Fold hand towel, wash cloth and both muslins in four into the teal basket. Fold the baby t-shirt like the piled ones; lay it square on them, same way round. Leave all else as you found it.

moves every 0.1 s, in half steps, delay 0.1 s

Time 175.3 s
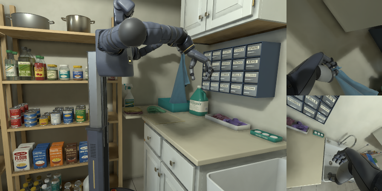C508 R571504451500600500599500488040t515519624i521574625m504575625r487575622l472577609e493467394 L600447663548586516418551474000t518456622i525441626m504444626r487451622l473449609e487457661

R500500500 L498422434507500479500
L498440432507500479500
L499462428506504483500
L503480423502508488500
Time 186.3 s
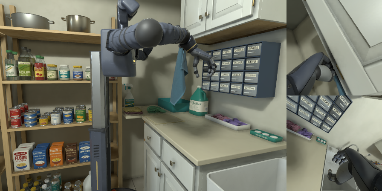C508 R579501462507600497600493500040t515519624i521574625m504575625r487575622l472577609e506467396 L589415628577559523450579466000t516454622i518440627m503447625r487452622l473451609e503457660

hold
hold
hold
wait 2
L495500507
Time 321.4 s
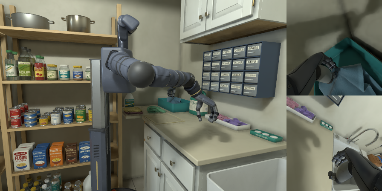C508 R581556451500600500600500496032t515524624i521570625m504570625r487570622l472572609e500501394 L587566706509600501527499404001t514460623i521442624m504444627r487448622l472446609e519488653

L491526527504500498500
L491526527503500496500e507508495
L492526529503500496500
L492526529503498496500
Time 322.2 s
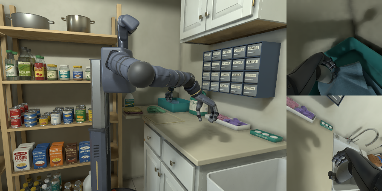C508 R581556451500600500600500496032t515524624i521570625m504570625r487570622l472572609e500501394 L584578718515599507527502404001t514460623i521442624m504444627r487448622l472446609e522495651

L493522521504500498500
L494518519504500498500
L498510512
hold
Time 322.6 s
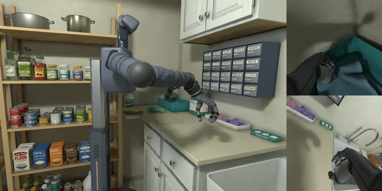C508 R581556451500600500600500496032t515524624i521570625m504570625r487570622l472572609e500501394 L583582723517598509528504404001t514460623i521442624m504444627r487448622l472446609e524501649

L500500500502500498500
hold
hold
hold
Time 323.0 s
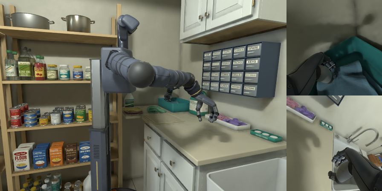C508 R581556451500600500600500496032t515524624i521570625m504570625r487570622l472572609e500501394 L583583723518598509528504404001t514460623i521442624m504444627r487448622l472446609e524501648

hold
L500500502502498502500
L500502504506498503500
L500504504508498503500
L499502506508498503500
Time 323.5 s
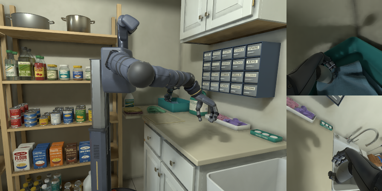C508 R581556451500600500600500496032t515524624i521570625m504570625r487570622l472572609e500501394 L583583723516598512528507404001t514460623i521442624m504444627r487448622l472446609e525502647

L499502508509498505500
L499504508511498505500
L499504508511498505500
L499504506510498503500
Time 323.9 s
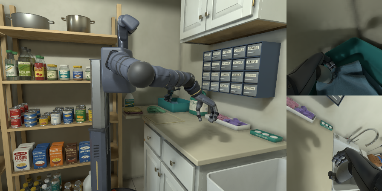C508 R581556451500600500600500496032t515524624i521570625m504570625r487570622l472572609e500501394 L582584725513597519529515406001t514460623i521442624m504444627r487448622l472446609e528506645

L499504506508498503500
L499502506506498503500
hold
hold
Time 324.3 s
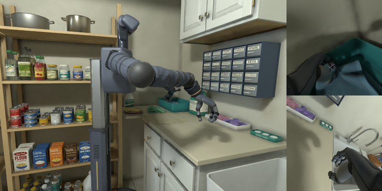C508 R581556451500600500600500496032t515524624i521570625m504570625r487570622l472572609e500501394 L582584727510596525530520407001t514460623i521442625m504444627r487448622l472446609e530511641

L498500500502500500500
hold
hold
hold
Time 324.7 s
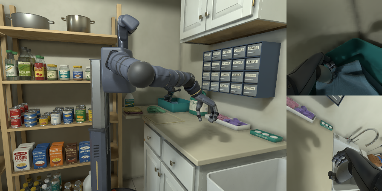C508 R581556451500600500600500496032t515524624i521570625m504570625r487570622l472572609e500501394 L582584727511596525530521407001t514460623i521442625m504444627r487448622l472446609e530511641

Lt502494498i500502499m500503497r500498500l500498500
Lt501505500i500496500m500495498r500492500l500493500
Lt501514502i500491501m500489499r500488500l499488500
Lt500516502i500490501m500488500r500485500l500487500
Lm500492500r500491500l500490500
Lt500505500i500497500r500495500l501494500
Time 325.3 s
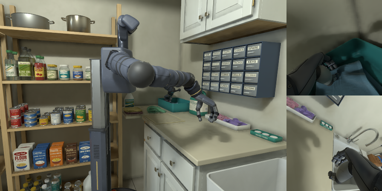C508 R581556451500600500600500496032t515524624i521570625m504570625r487570622l472572609e500501394 L582584727511596525530521407021t515471624i521434625m504434625r487436622l472435609e530510641

Lt500501500l500497500
hold
hold
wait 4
L502488502
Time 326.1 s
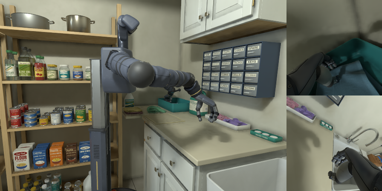C508 R581556451500600500600500496032t515524624i521570625m504570625r487570622l472572609e500501394 L582584727510596525530521407029t515475625i521431625m504431625r487431622l472429609e530511641

L500476502
L498466502
L498464502500500502500
L500464500
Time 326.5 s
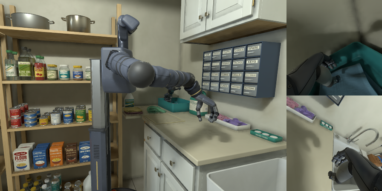C508 R581556451500600500600500496032t515524624i521570625m504570625r487570622l472572609e500501394 L582579727510596526530521407029t515475625i521431625m504431625r487431622l472429609e529505644

L501464496496502502500
L499462494492502501500
L501462490492502501500e475472523
L500464486492500501500
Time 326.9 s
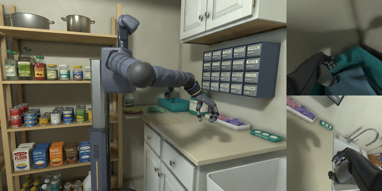C508 R581556451500600500600500496032t515524624i521570625m504570625r487570622l472572609e500501394 L582571726509597522529519406029t515475625i521431625m504431625r487431622l472429609e525497649

L500466484492500503500
L500470484494502503500
L500476484496502500500
L499486490496500500500
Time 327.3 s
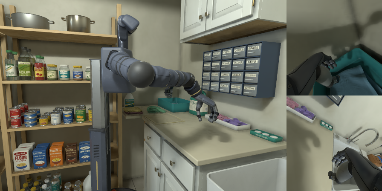C508 R581556451500600500600500496032t515524624i521570625m504570625r487570622l472572609e500501394 L582564723508598518528515405029t515475625i521431625m504431625r487431622l472429609e520492652

hold
hold
hold
hold
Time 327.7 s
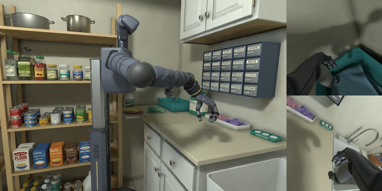C508 R581556451500600500600500496032t515524624i521570625m504570625r487570622l472572609e500501394 L582563722508598516528514405029t515475625i521431625m504431625r487431622l472429609e519491653

L504486481498502500500
L506474465496504502500
L506468455494504503500
L506466451492504503500
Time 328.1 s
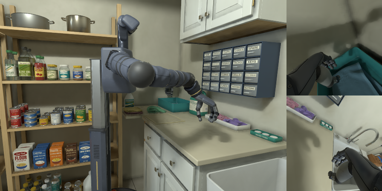C508 R581556451500600500600500496032t515524624i521570625m504570625r487570622l472572609e500501394 L583560717507599514527512404029t515475625i521431625m504431625r487431622l472429609e517489654

L507466445492506503500
L509470442492506503500
L508472438490506503500
L510476436490506503500
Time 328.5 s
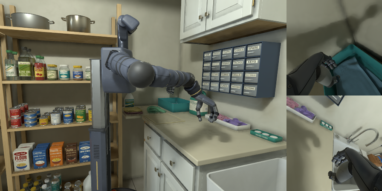C508 R581556451500600500600500496032t515524624i521570625m504570625r487570622l472572609e500501394 L585553705505599509523507403029t515475625i521431625m504431625r487431622l472429609e512486657

L510478434494506503500
L510482432496504502500
L508484433496504502500
L510486432496506502500e504490498
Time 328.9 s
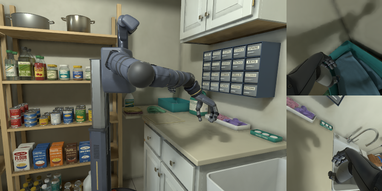C508 R581556451500600500600500496032t515524624i521570625m504570625r487570622l472572609e500501394 L587548690504600505519504402029t515475625i521431625m504431625r487431622l472429609e510484657

L508488436496506502500e507486495
L508492438496504502500e511490495
L507494445496504502500
L506496451
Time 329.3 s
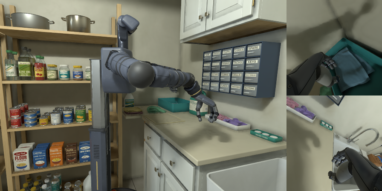C508 R581556451500600500600500496032t515524624i521570625m504570625r487570622l472572609e500501394 L588546676502600502515502401029t515475625i521431625m504431625r487431622l472429609e512482657

L502498471498502500500
hold
hold
hold
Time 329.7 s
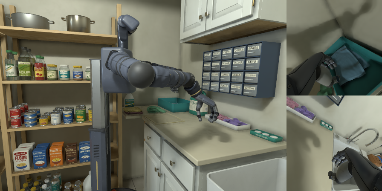C508 R581556451500600500600500496032t515524624i521570625m504570625r487570622l472572609e500501394 L589546671502600501514501401029t515475625i521431625m504431625r487431622l472429609e513482656

L511512505498496500500t500508500i500492500m500492500r500491500l500492500
L521524509500494500500t500511500i500489500m500489500r500489500l500488500
L526530513500492500500t500510500r500490500l500491500
L526532515500490500500m500495500l500496500
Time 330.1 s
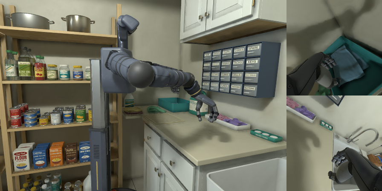C508 R581556451500600500600500496032t515524624i521570625m504570625r487570622l472572609e500501394 L592549673502600501516501401045t515483625i521423625m504423625r487422622l472419610e516482655

L526536515500490500500
L526540515500490500500
L524542513500488500500
L524544513500488500500
